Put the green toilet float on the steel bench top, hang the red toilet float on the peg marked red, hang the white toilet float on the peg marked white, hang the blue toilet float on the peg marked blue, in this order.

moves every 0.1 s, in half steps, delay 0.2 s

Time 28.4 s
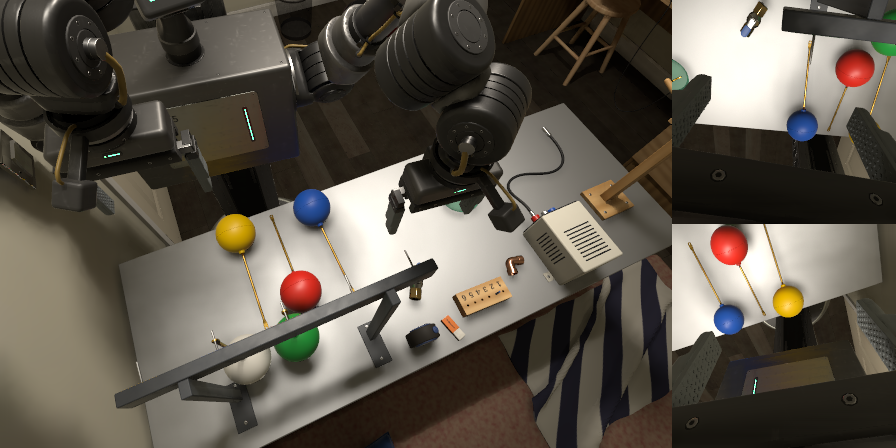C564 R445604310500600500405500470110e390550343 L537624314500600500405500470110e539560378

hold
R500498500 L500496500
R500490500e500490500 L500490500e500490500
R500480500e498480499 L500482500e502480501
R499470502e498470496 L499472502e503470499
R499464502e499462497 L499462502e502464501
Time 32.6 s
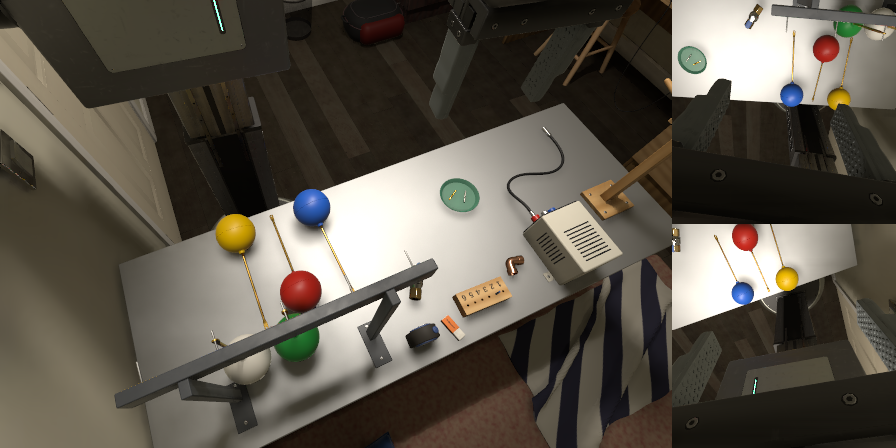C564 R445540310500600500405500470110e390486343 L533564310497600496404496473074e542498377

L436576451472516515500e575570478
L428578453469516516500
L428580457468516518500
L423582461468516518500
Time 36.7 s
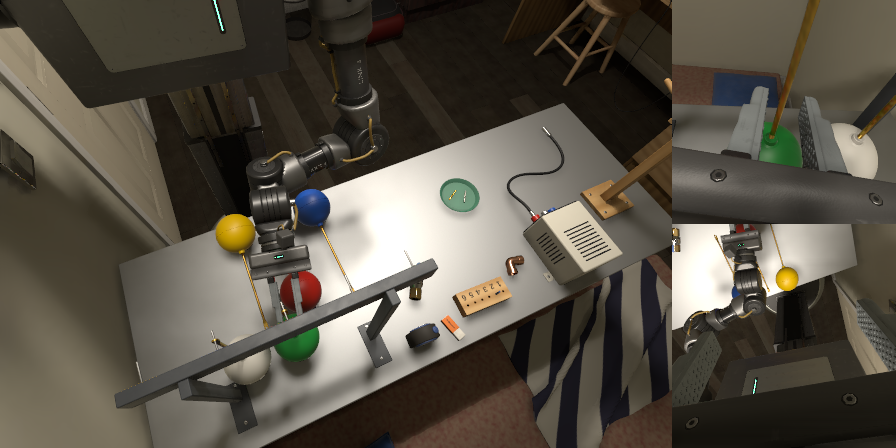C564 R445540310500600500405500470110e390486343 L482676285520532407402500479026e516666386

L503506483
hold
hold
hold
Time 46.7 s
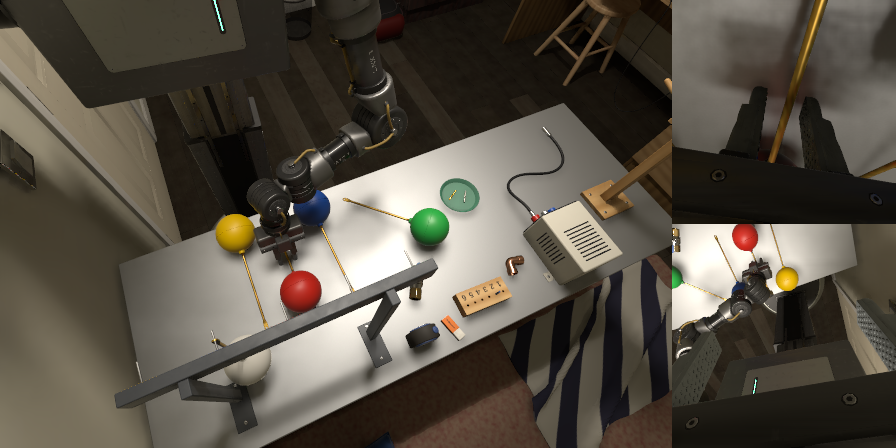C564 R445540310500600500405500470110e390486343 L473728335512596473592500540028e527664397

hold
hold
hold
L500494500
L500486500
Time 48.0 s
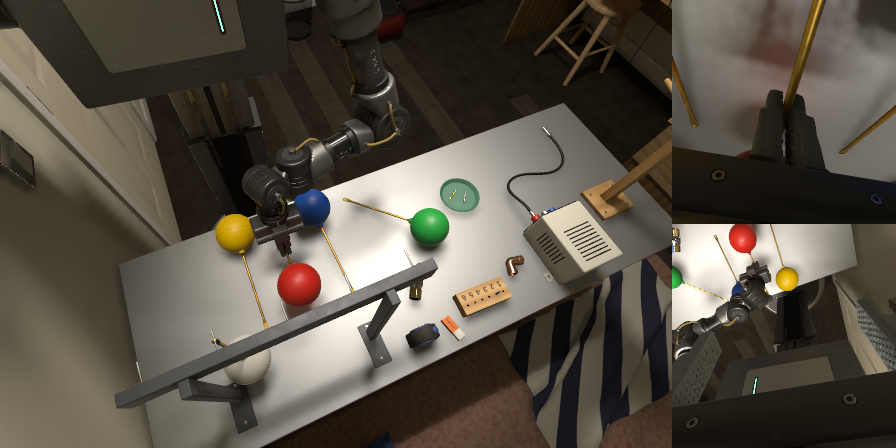C564 R445540310500600500405500470110e390486343 L473714335511596473592500540005e528664397

hold
hold
hold
L498494499498496503500
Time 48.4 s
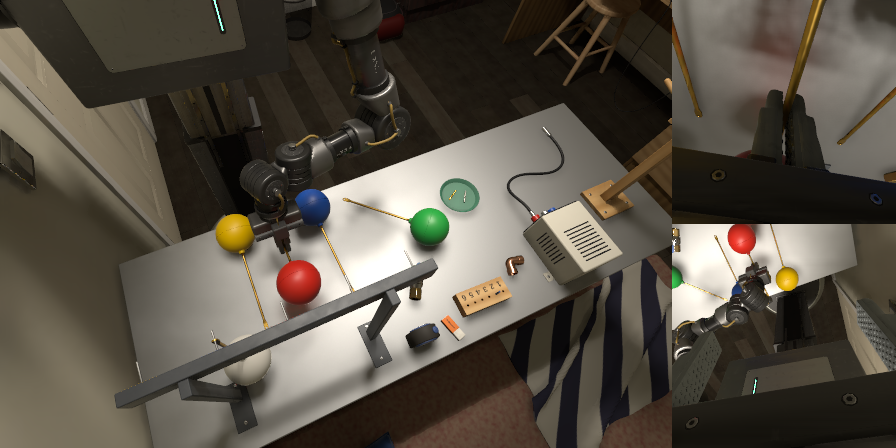C564 R445540310500600500405500470110e390486343 L473710335511596473592500540005e528664396

L498490496495492508500
L497482493493484515500
L495474490489476521500
L491464485484466530500
L490458478479458537500
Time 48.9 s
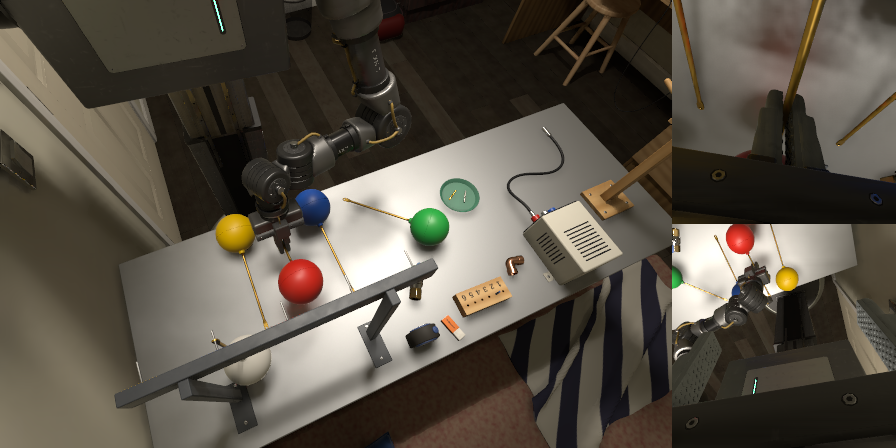C564 R445540310500600500405500470110e390486343 L472708334508595471589507545005e529664398

L489458472479454541500
L491460466478454543500
L491464466478454543500
L493464462478452543500e492504528
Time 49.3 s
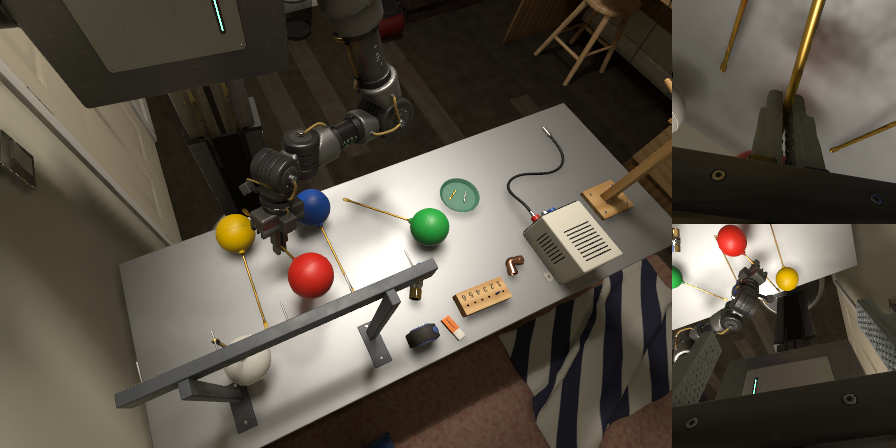C564 R445540310500600500405500470110e390486343 L470700330494591459568534565005e530664403

L495468459478454543500e479508534
L496470457478454543500e470510536
L500472455476452542500e470508529
L500474455477452544500e464508527
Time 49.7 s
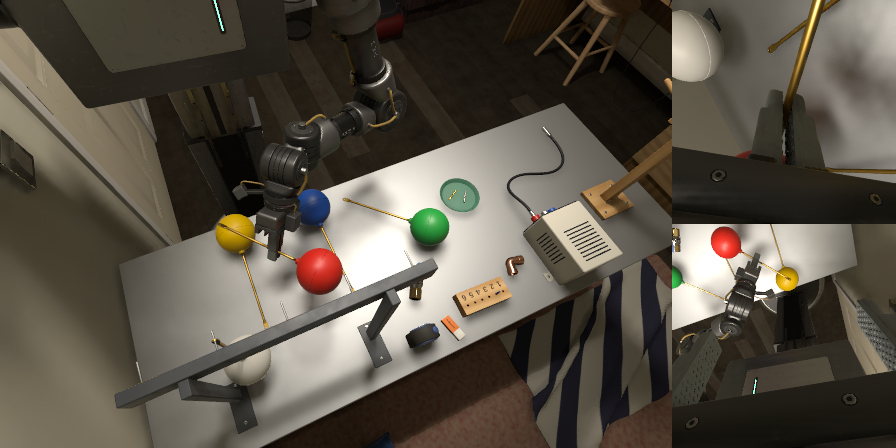C564 R445540310500600500405500470110e390486343 L468693323484580442529560575005e527665411

L502478456477454544500
L503478457478456543500
L506478457477454544500
L508480458477454544500
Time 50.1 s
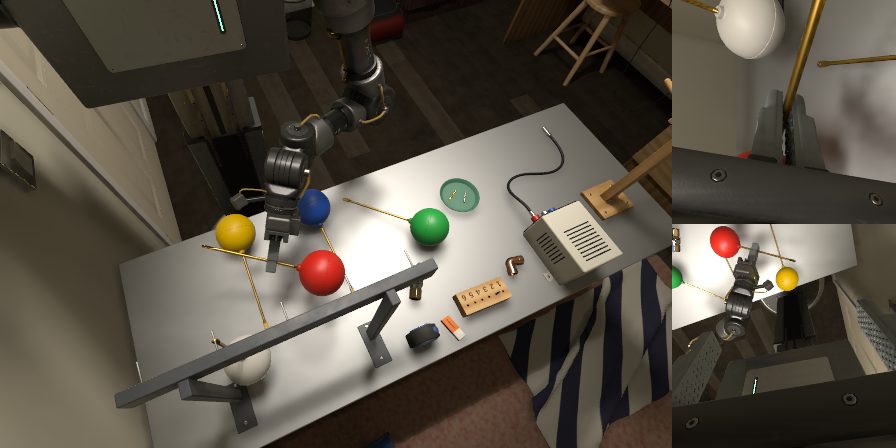C564 R445540310500600500405500470110e390486343 L469688313484564425482573566005e520667416

L508482460478456543500
L509482463478456543500
L512482465477454544500
L514484466476456546500
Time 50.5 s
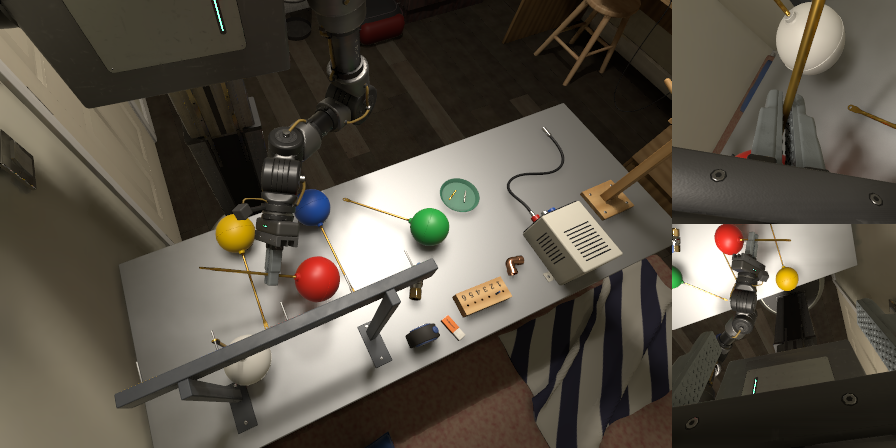C564 R445540310500600500405500470110e390486343 L470683304493546412441570541005e510669418

L516484467476456546500
L518484471477456544500
L520486475477456544500
L519488477477458544500
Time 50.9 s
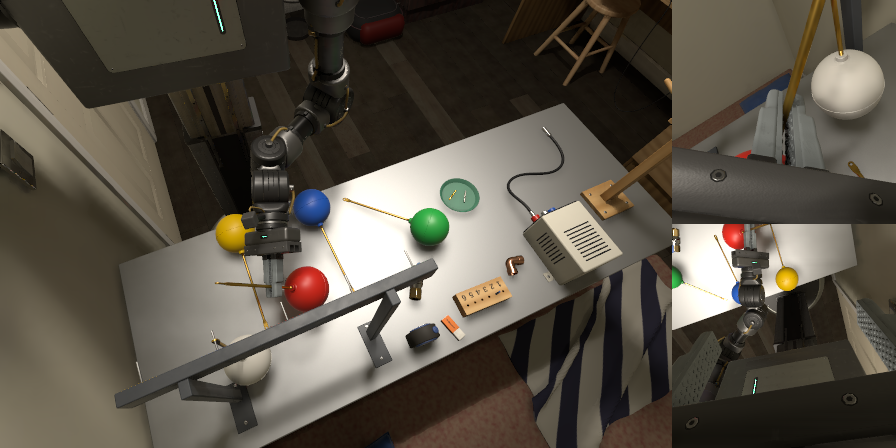C564 R445540310500600500405500470110e390486343 L473680297510531405413549507005e495670418

L518490478479462541500e437494472
L517494480482466536500e456494465
L516500482485474528500e481498462
L512506484488482519500e497500463
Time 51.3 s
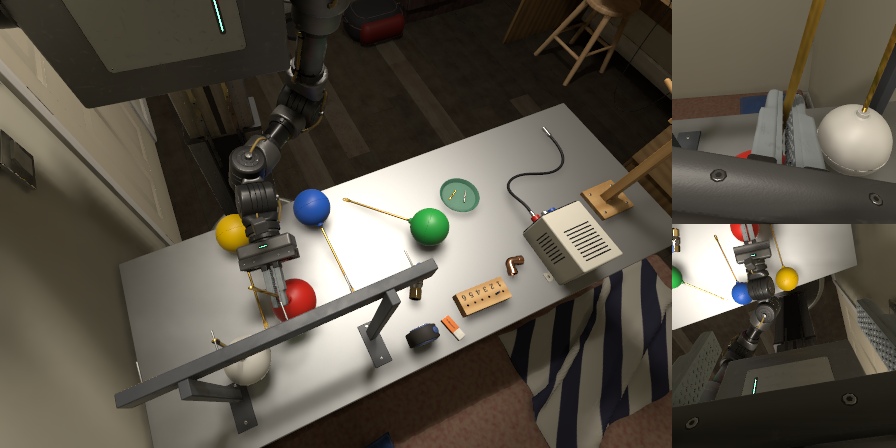C564 R445540310500600500405500470110e390486343 L477677292530521407405518473005e480669413

L510508488494490510500e509502470
L506508490e511502479
L504506493e509500486
L501504498500500500500e503500495
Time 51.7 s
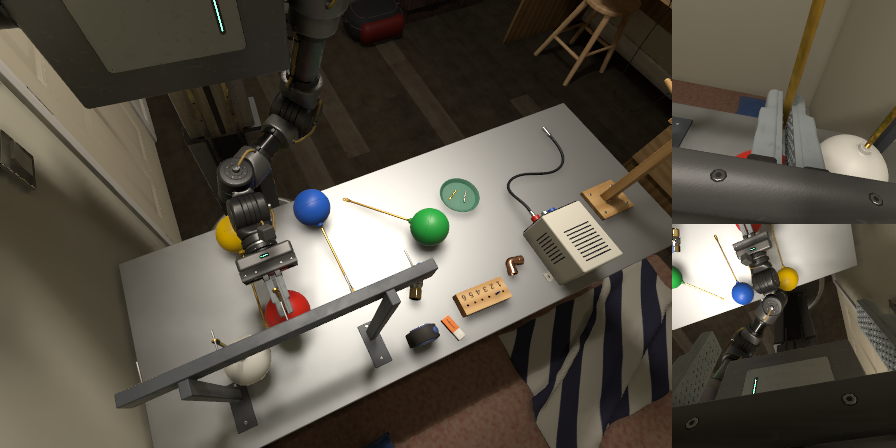C564 R445540310500600500405500470110e390486343 L480678289540519410409501459005e479669406

Le501500498
L500500500
hold
hold
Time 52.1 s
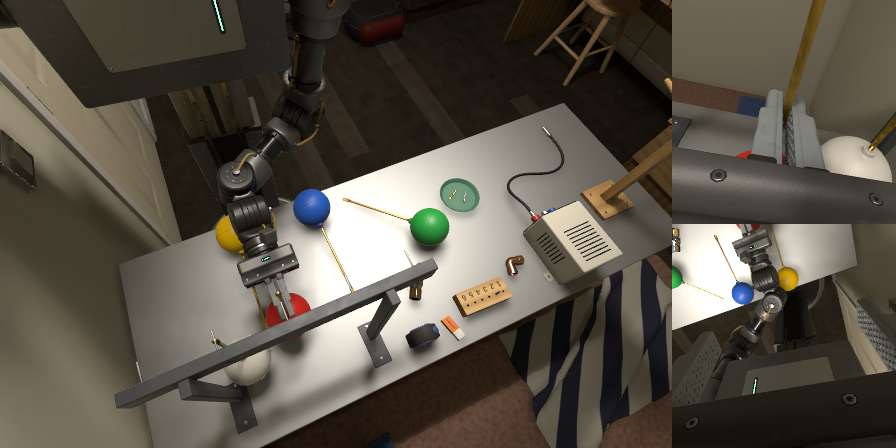C564 R445540310500600500405500470110e390486343 L481679288541519411409500459005e480669405

hold
L499500497
L500500496502502501500
L503500492
L505502492
L506502490500502500500
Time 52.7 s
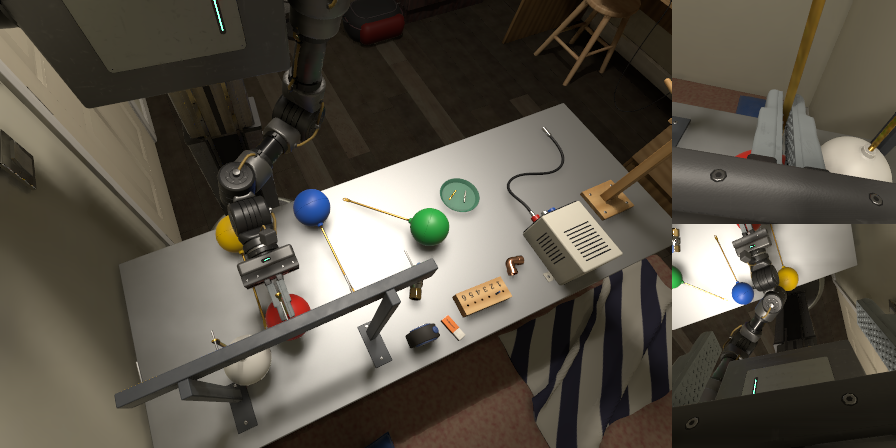C564 R445540310500600500405500470110e390486343 L481679287540519410409500459005e480669404

L504502490
L504502490
L504502490498500499500
L504500490
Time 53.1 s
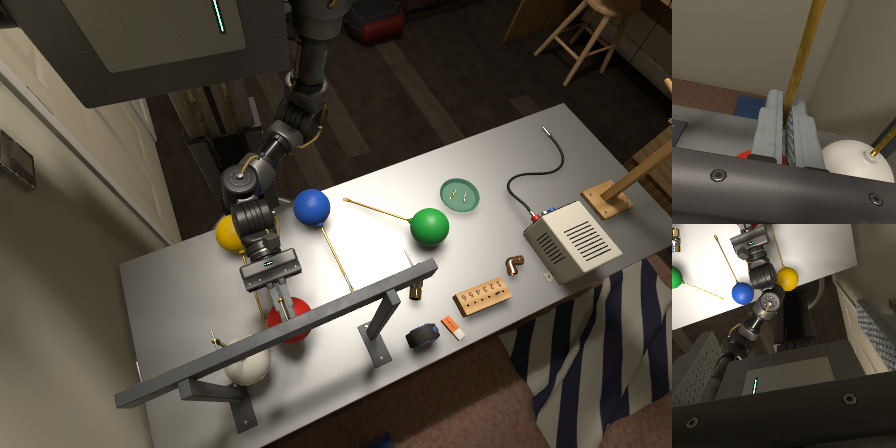C564 R445540310500600500405500470110e390486343 L482680285539519410408500460005e482669403

L505500489497500498500
L505500489496500500500
L506500490496500500500
L505500492497500498500
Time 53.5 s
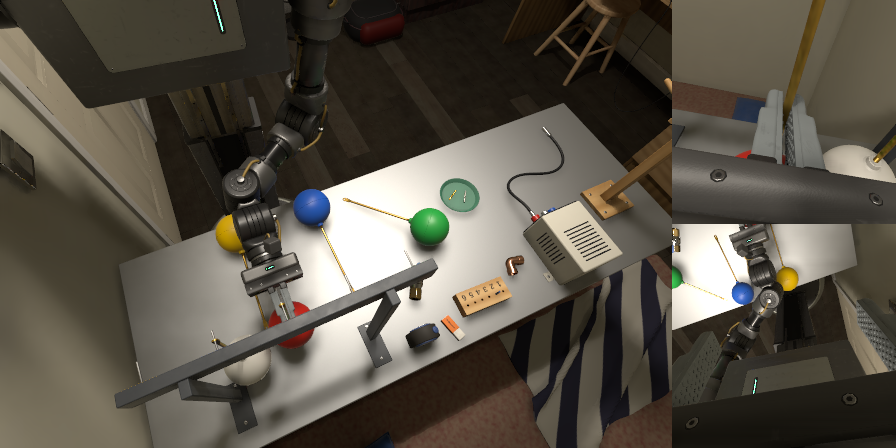C564 R445540310500600500405500470110e390486343 L483680283539518410408500460005e482669401

L505500492497500498500
L504500490497500498500
L505500489497500498500
L504500490496500500500
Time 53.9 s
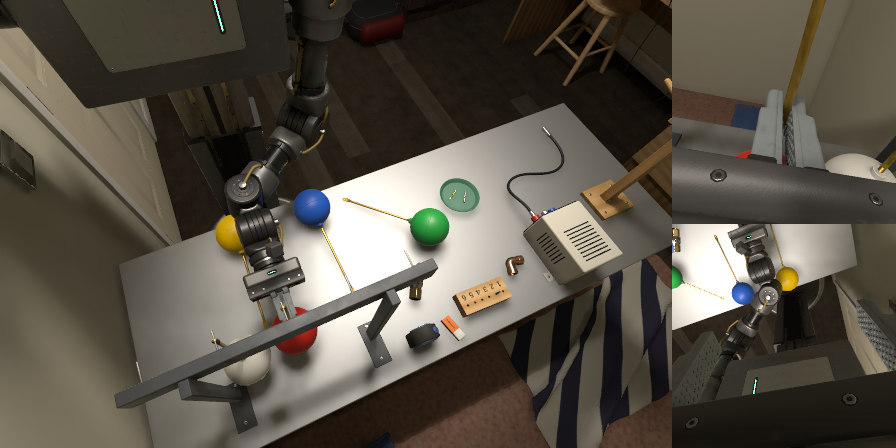C564 R445540310500600500405500470110e390486343 L484680281539515409408500460005e483669399

L504500490
L503500495498500499500
hold
hold
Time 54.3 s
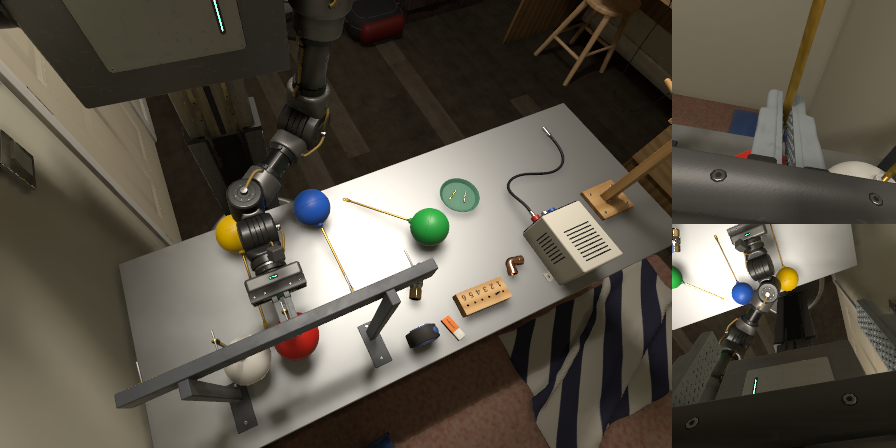C564 R445540310500600500405500470110e390486343 L485680279539512409408500460005e484669398

hold
L500500500500500500525
hold
hold
hold
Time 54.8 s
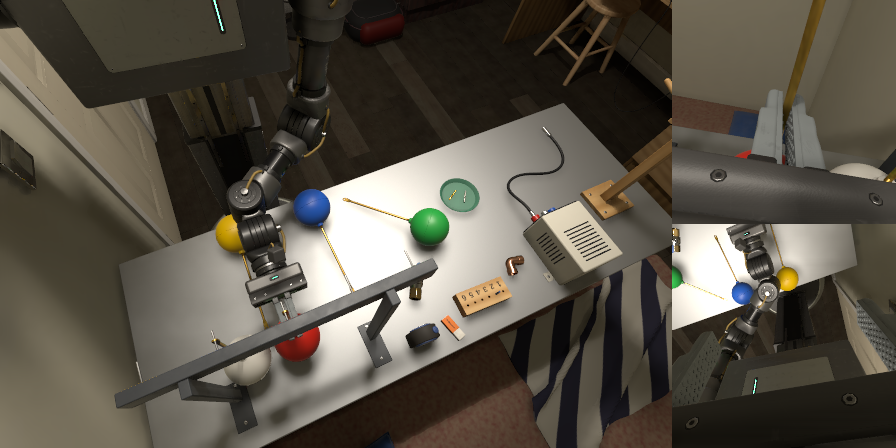C564 R445540310500600500405500470110e390486343 L485680278539512409408500460005e484669397

hold
hold
L497498505
L493498515
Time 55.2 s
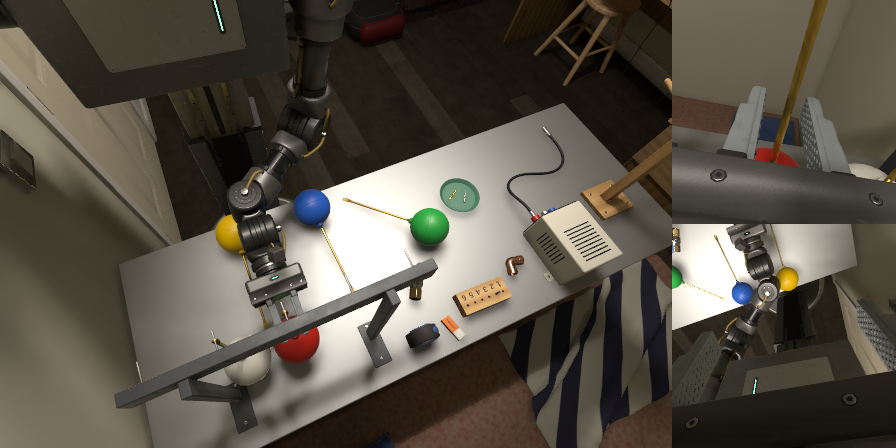C564 R445540310500600500405500470110e390486343 L485680278539512409408500460030e484669397

L485494528500502500500
L473488542498508499500
L455474542497518501526
L435460528499530502500
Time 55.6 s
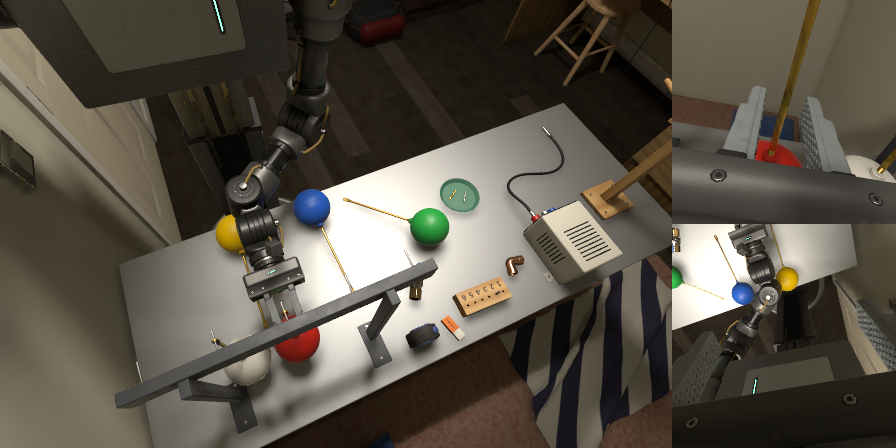C564 R445540310500600500405500470110e390486343 L483679282538512408408500461030e483669400

L426446505500540500500e552504511
L426440482498546499500
L436442470500544500500
L449452468500536500500
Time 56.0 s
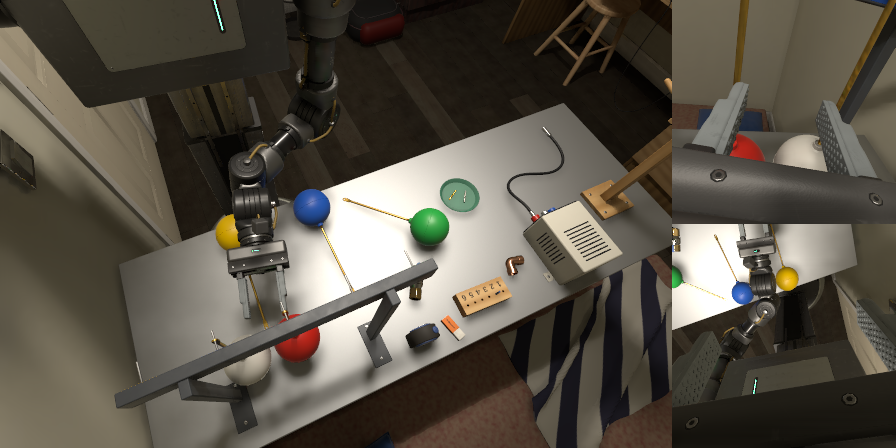C564 R445540310500600500405500470110e390486343 L469670287516511402401500484056e489670407

L464462475500526500500
L476474485500518500500
L485484493500510500500
L495494497
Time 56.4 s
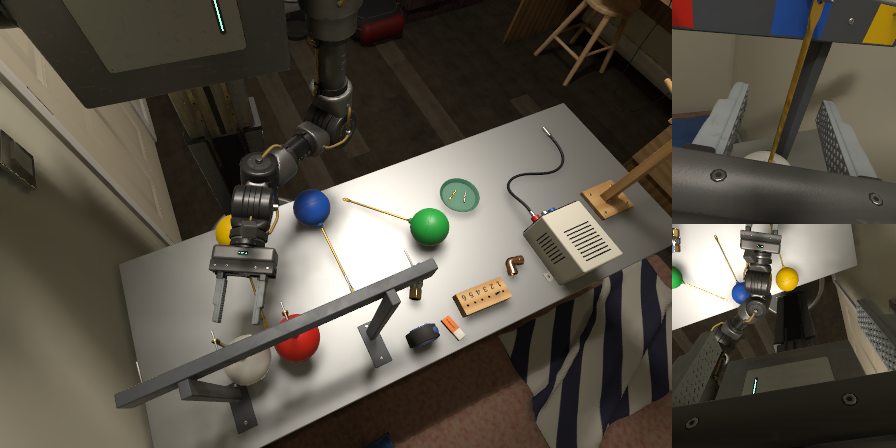C564 R446540310500600501405500470110e390486343 L460661281494511401400499506056e499670400

hold
hold
hold
L501500491500500500485
L498502480500500500470
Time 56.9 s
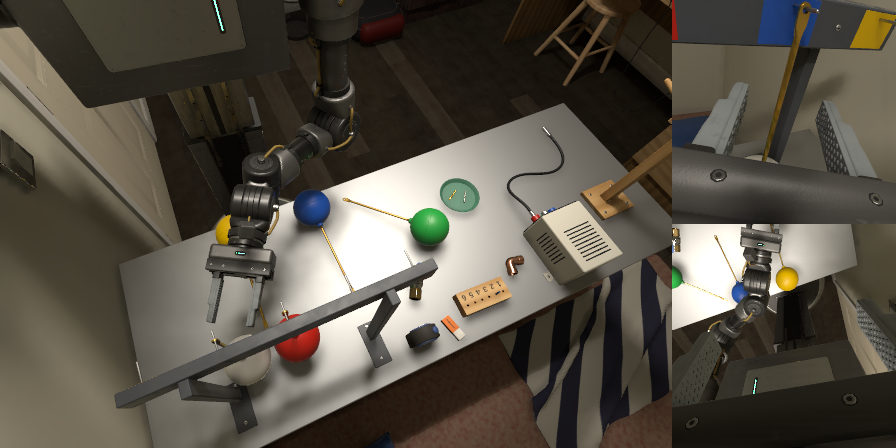C564 R445540310500600500405500470110e390486343 L458660280491511401400499509056e501669398

L496504465
L495506452
L494504449
L495504459500502500500
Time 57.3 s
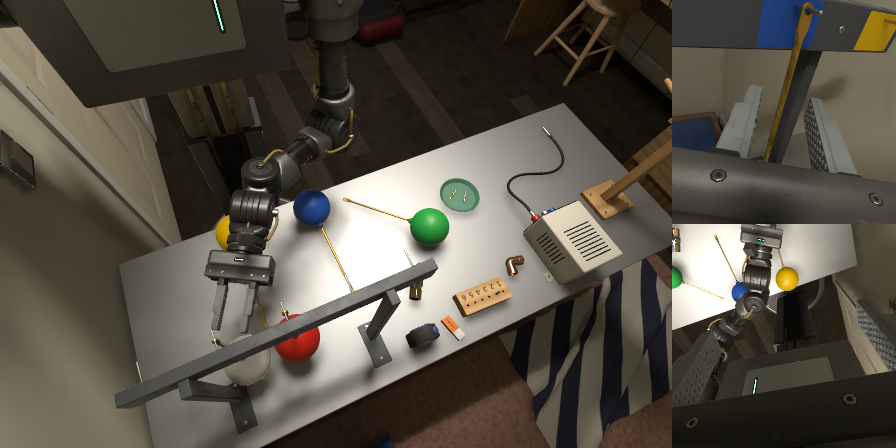C564 R445540310500600500405500470110e390486343 L458661277491511401400499509028e500669395

L496502472
L498500485
L499500494
hold
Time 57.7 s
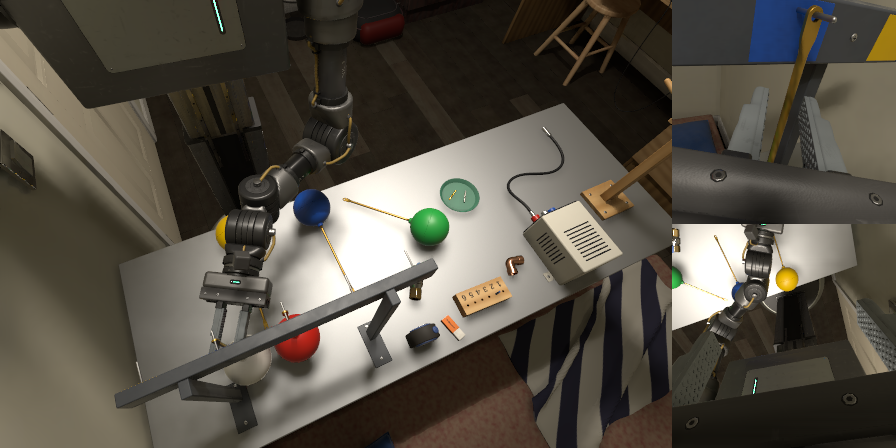C564 R445540310500600500405500470110e390486343 L457661267490511401400499510026e499668387

L500500500
L500500500500500500474
hold
hold
hold
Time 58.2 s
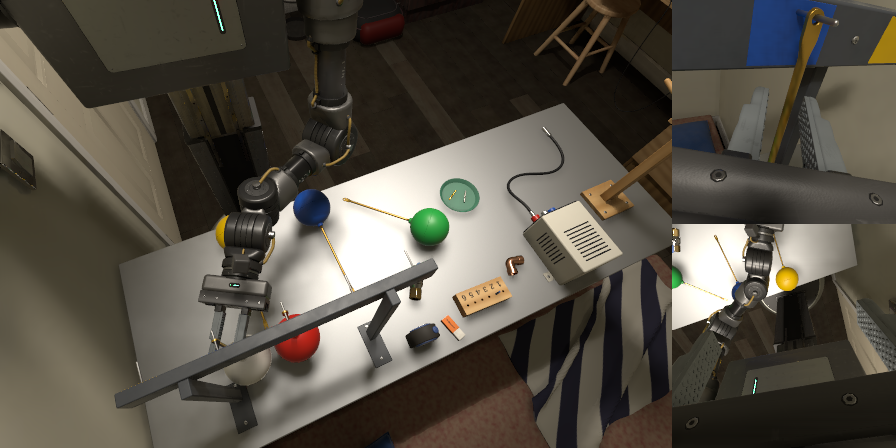C564 R445540310500600500405500470110e390486343 L457661267490511401401499510026e499668387

hold
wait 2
L500500504
L497498508
L495496516
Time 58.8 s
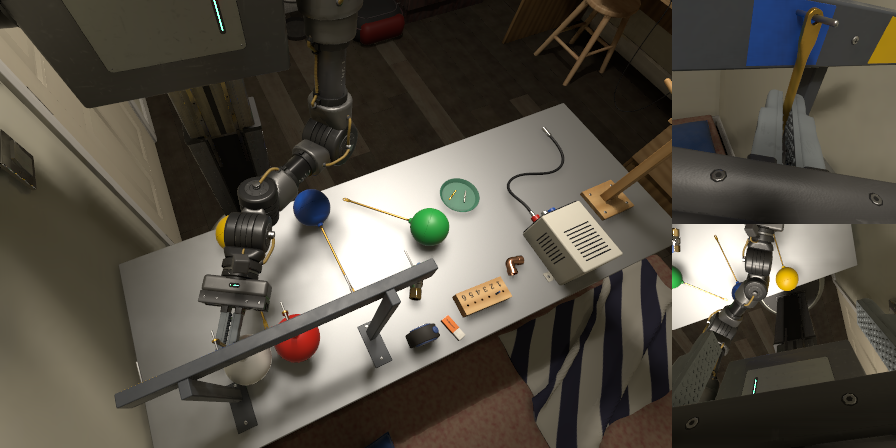C564 R445540310500600500405500470110e390486343 L457661267490511401401499510005e499668387

L492494521498500499500
L490492524
L490486524
L488474523e494504510
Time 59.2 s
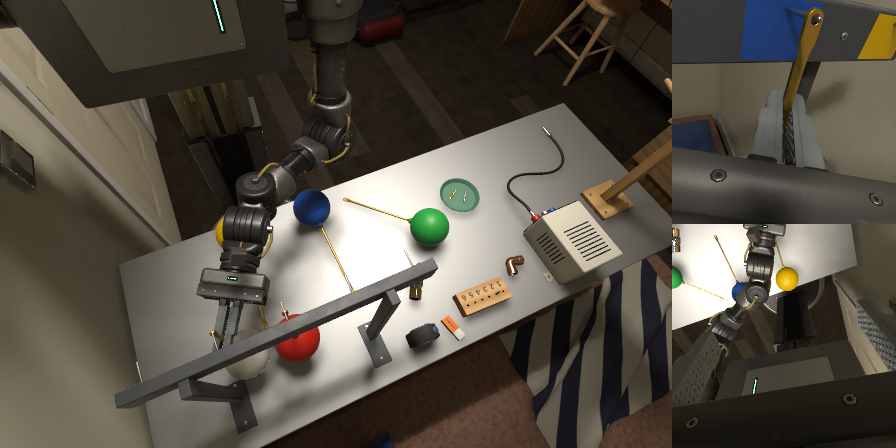C564 R445540310500600500405500470110e390486343 L456661270490511401401500510005e498668389

L489464521e491502506
L492466516e491500504
L495476511
L497488505
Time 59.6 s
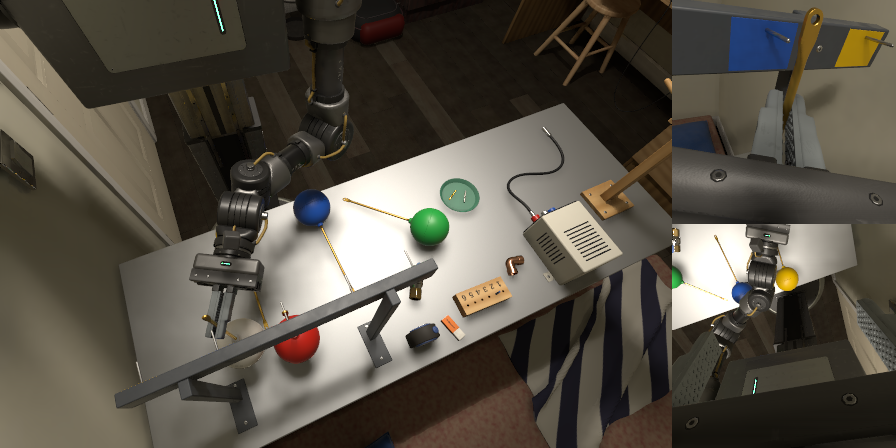C564 R445540310500600500405500470110e390486343 L454655275490511401401500510005e497669391

hold
hold
hold
L500498507499500502500
L503498518501502506500
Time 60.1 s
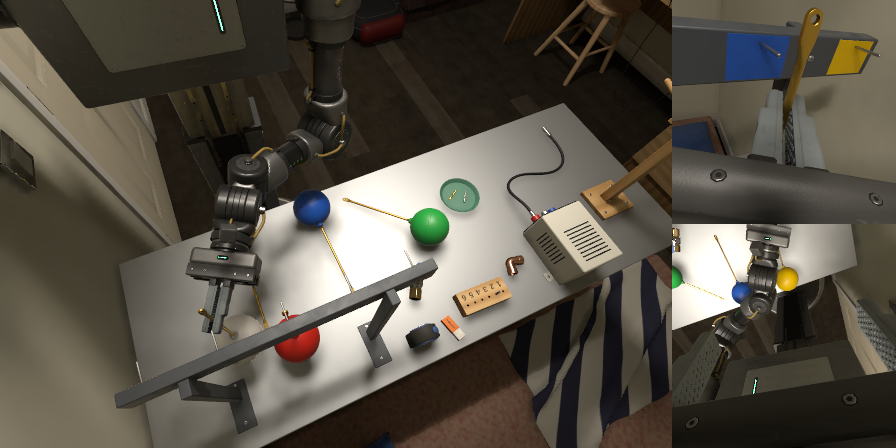C564 R445540310500600500405500470110e390486343 L453653276490511401401500510005e495669392

L508500536505502508500
L519502549506504509500
L535504564506504509500
L553508573509504508500
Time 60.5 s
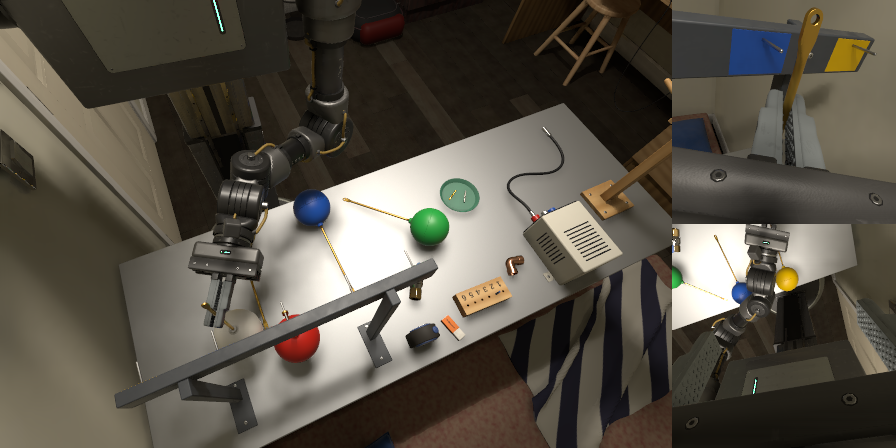C564 R445540310500600500405500470110e390486343 L454653279489512401401497511005e497669395

L568510573508502505500
L582510565508502503500e598486559
L592510553507500500500e611476548
L600512539504498498500e617466540
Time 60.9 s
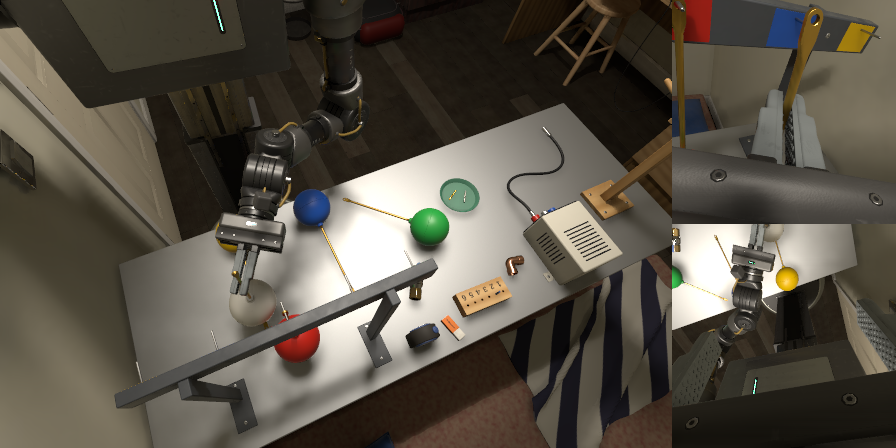C564 R445540310500600500405500470110e390486343 L464654294485517403401491513005e508669408

L605510521500496496500
L603508505499496494500
L591508491496496495500
L577510482496496495500
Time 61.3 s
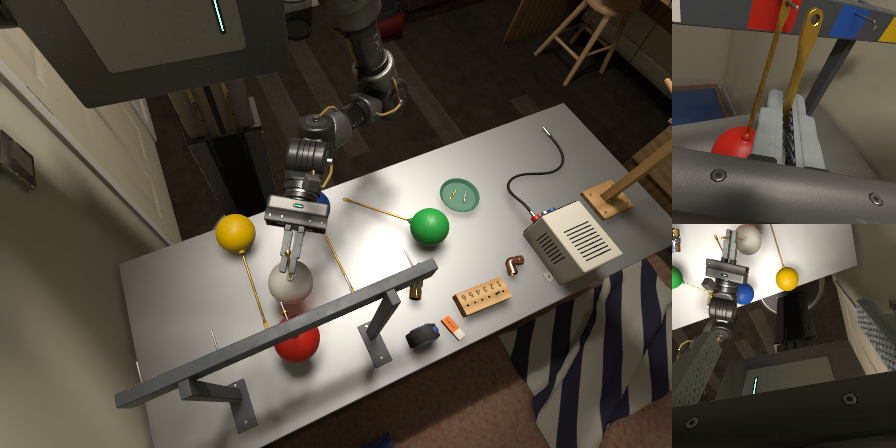C564 R445540310500600500405500470110e390486343 L484657302487521403401491512005e532663417

L559510478496498495500
L541508481
L523510486498498499500
L511508490
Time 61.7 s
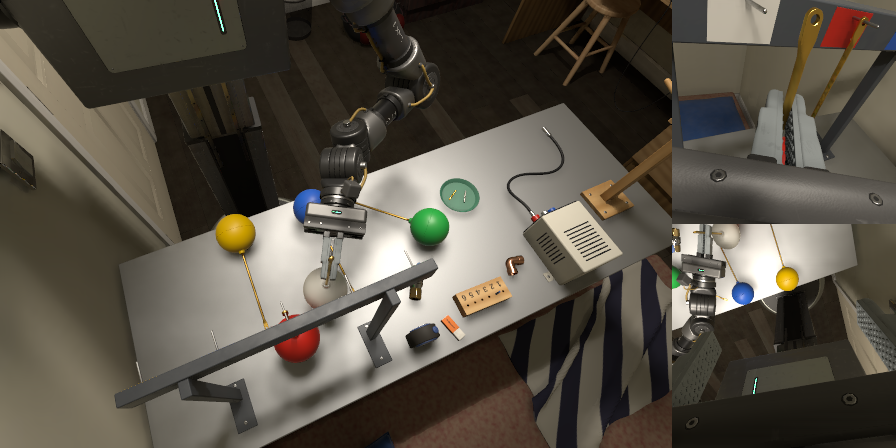C564 R446540310500600500405500470110e390486343 L500659300489518402401495510005e547655417

L504506493
L500502496
hold
hold
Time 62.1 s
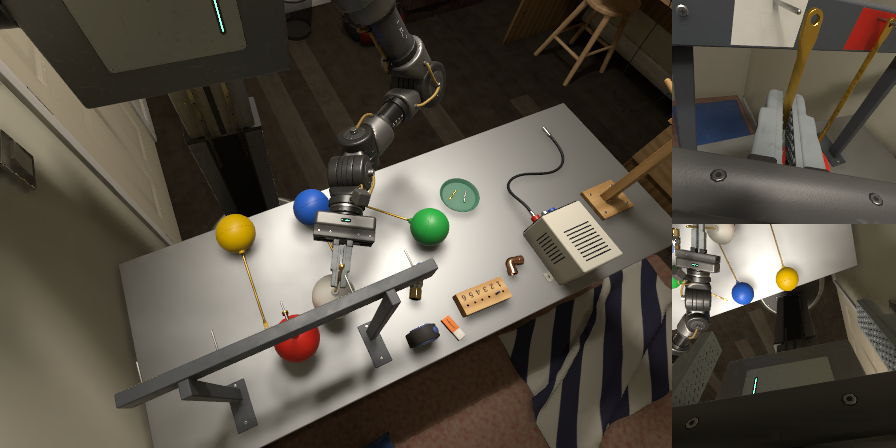C564 R445540310500600500405500470110e390486343 L504660297490518402401495509005e549654416

hold
L500500500500502500500
L502502497
L504502493503502499500
L504502490503504499500
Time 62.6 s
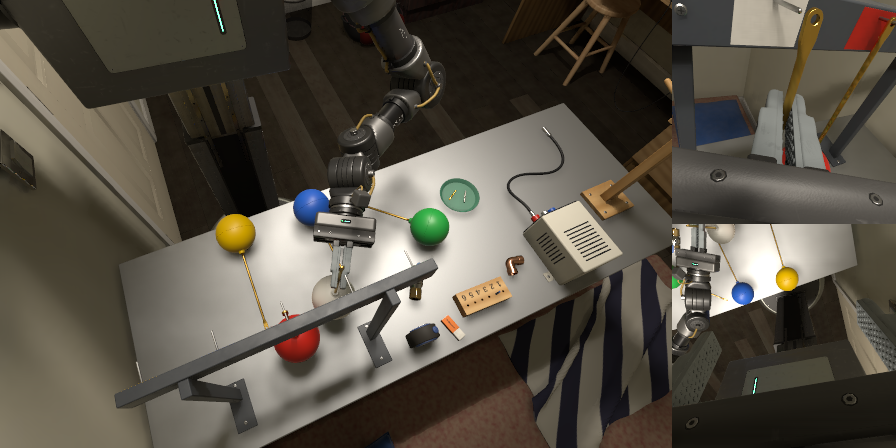C564 R445540310500600500405500470110e390486343 L504661297490518402401495510005e549654416

L504500490
L504500490
L504500490
L503500492
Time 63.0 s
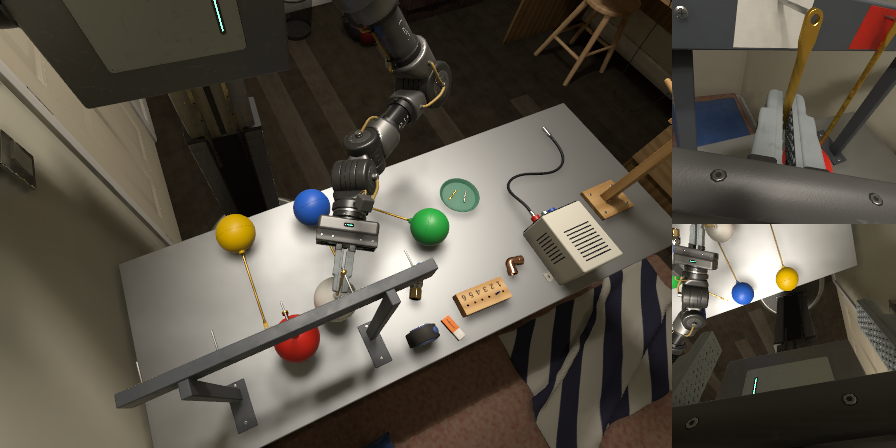C564 R445540310500600500405500470110e390486343 L505661295488519403401496512005e551653414

L504500490498500499500
L504500490497500498500
L504500490495500497500
L504500490494500499500
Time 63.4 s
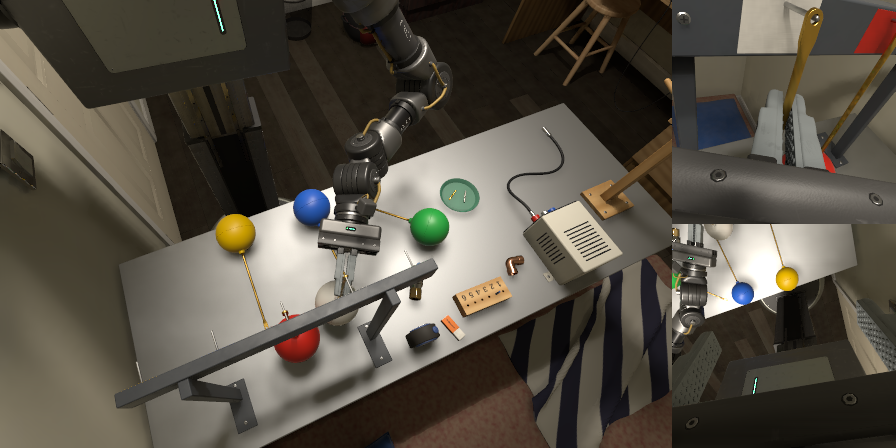C564 R445540310500600500405500470110e390486343 L505661293488518402401496512005e552652413

L505500489494500499500
L505500489
L504500490497500498500
L504500493497500498500
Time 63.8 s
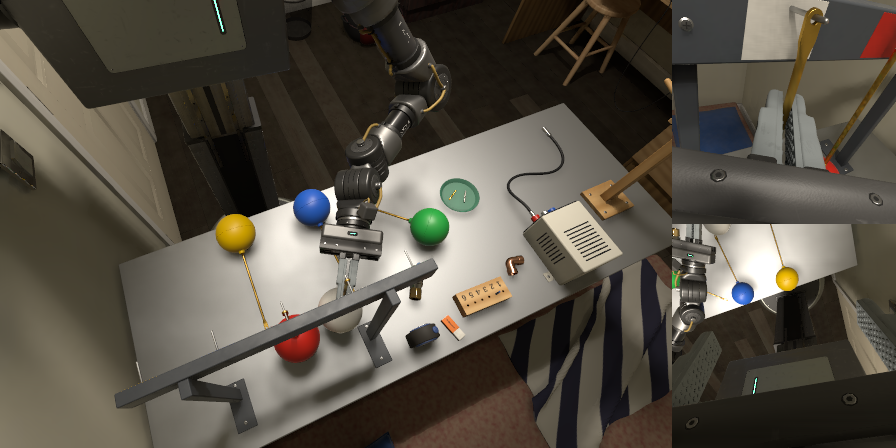C564 R445540310500600500405500470110e390486343 L506661291488515402401498512005e551653412

L503502495497500498500
hold
L500500500
hold
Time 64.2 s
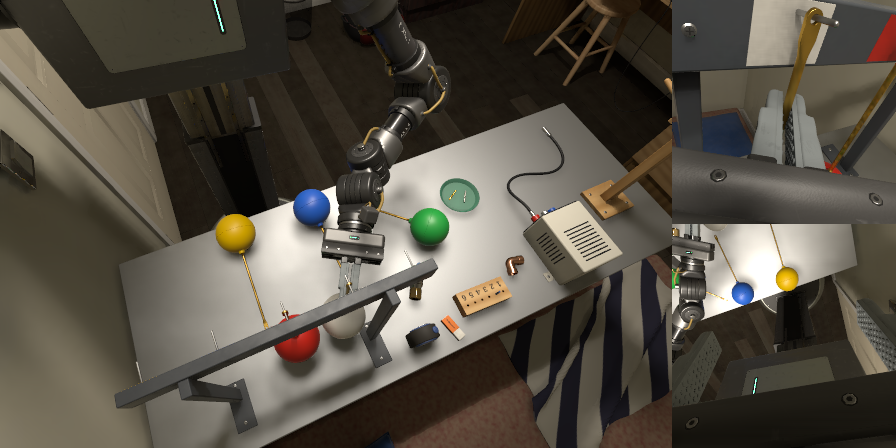C564 R445540310500600500405500470110e390486343 L507662289488512401401500512005e551653411

hold
L500500500500500500525
hold
hold
hold
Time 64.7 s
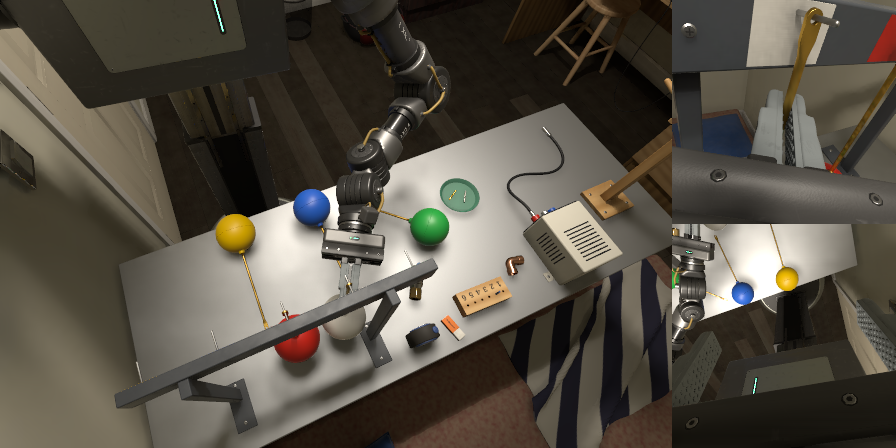C564 R445540310500600500405500470110e390486343 L507662289488512401401500512010e550653411

hold
hold
L500500504
L500498514
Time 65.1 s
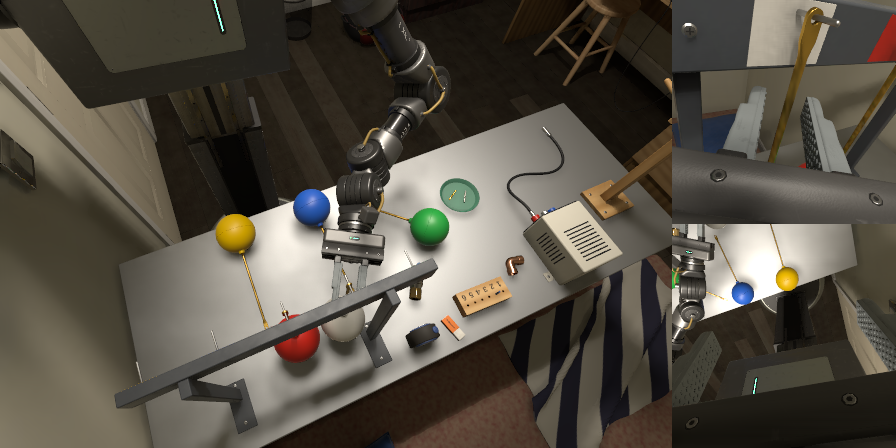C564 R445540310500600500405500470110e390486343 L507662289488512401401500512030e550653411

L502500530502500501500
L506502546505500503500
L508516555514498508518
L509536557522498514500e529472537
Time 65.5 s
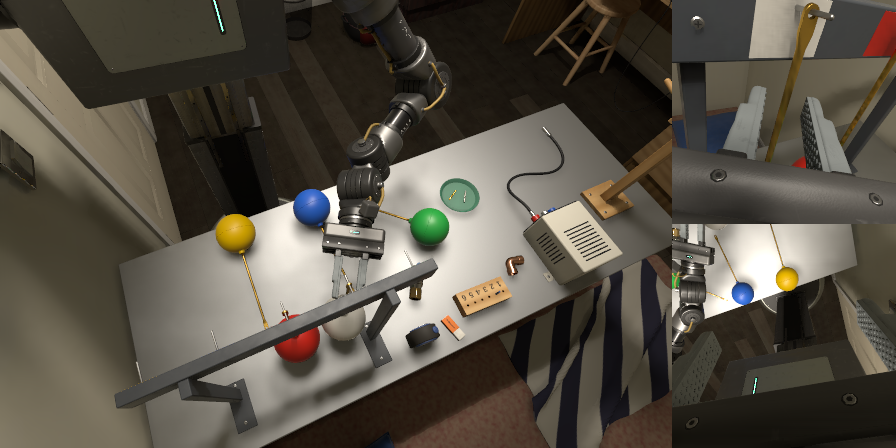C564 R445540310500600500405500470110e390486343 L508662293488513402401499512030e551653413

L505558555533498523500
L504578554543496529500
L501588555551494532500
L499592561555494532500
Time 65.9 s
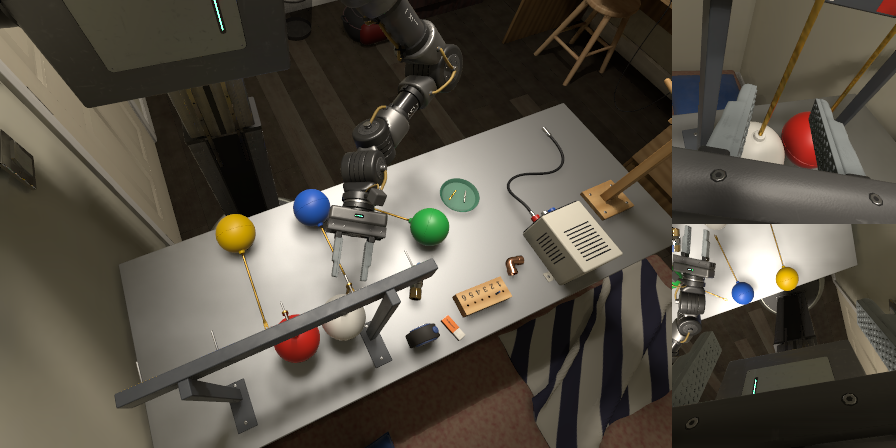C564 R445540310500600500405500470110e390486343 L509670305487530405402484509048e557647421

L498590567555494532500
L497590573555492532500
L493584578555490530500
L490582584555488530500
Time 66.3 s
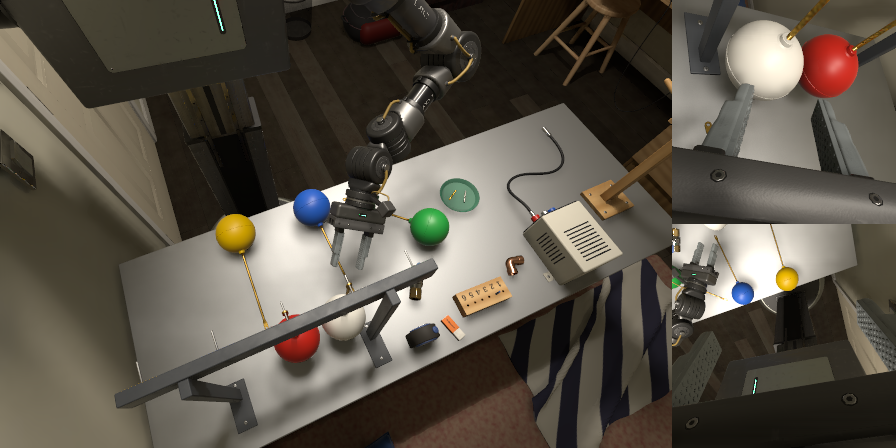C564 R445540310500600500405500470110e390486343 L509689318480559422408461494048e564640422

L491572579554488527500
L490562576551488525500
L491548563542490519500
L492538554534492517500
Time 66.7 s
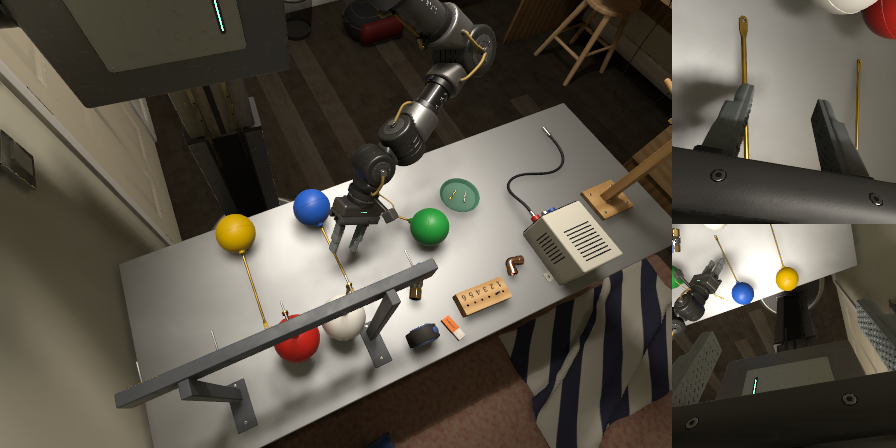C564 R445540310500600500405500470110e390486343 L507705335472579446419450469048e569635420

L494526539525496513500
L497514524516498508500
L497506512510500504500
L497504505
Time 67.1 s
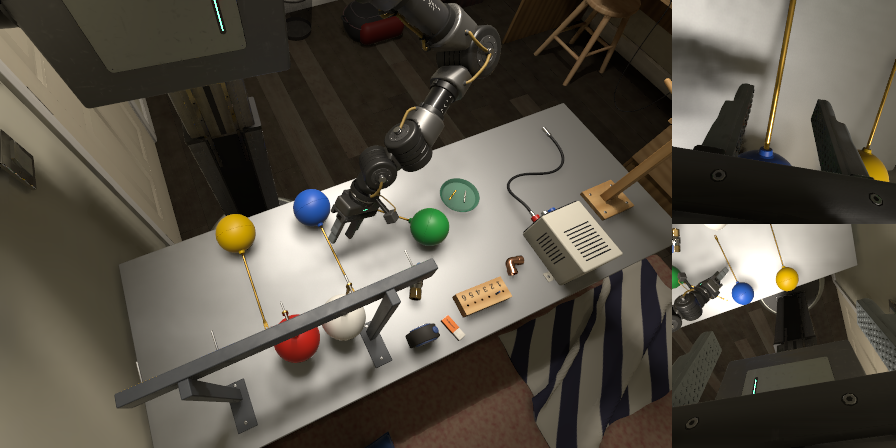C564 R445540310500600500405500470110e390486343 L506713345465586462427450454048e571634417

L497502501502500501500
hold
hold
L497508498500500500490
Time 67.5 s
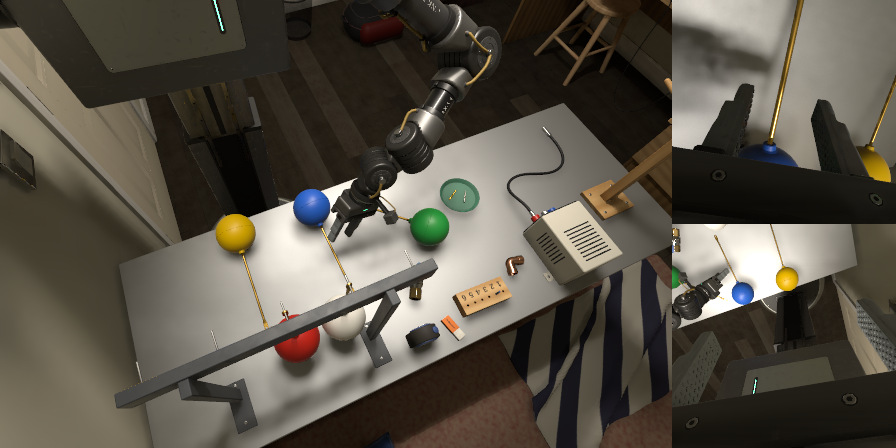C564 R445540310500600500405500470110e390486343 L505713346464587465428451452048e571634416

L493518493500500500480
L485534486
L479544480e474532481
L478546482e474532481
L485540483
